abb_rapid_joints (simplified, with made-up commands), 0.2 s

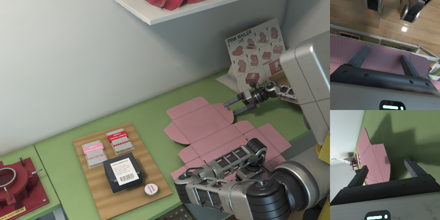R joints 63 36 -72 47 -51 46 -7, 652 -212 62, 47 69 -56, 2 -64 -77, 100. L joints 56 15 -87 108 -123 94 -87, 301 -9 -4, -1 1 -100, -3 100 1, 90. Torso joints 407. Base. Camera -254 689 1060, 67 -40 -63, -52 -85 -2
T_ROB_R: MoveAbsJ [62.9,36.1,-71.9,47.2,-51.5,46.5,-7.4], v10, fine, tool0;
T_ROB_R: g_MoveTo 100.4;
T_ROB_L: MoveAbsJ [55.6,14.7,-87.4,108.1,-123.3,94.2,-87.1], v10, fine, tool0;
T_ROB_L: g_MoveTo 90.4;
Set_torso [407.5];
Set_base [0.0,0.0,0.0];

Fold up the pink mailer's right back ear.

T_ROB_R: MoveAbsJ [63.2,35.1,-73.8,50.9,-53.4,42.5,-3.3], v150, fine, tool0;
T_ROB_L: MoveAbsJ [55.4,14.8,-87.6,107.6,-123.6,93.8,-87.4], v20, fine, tool0;
Set_base [0.2,0.0,0.0];
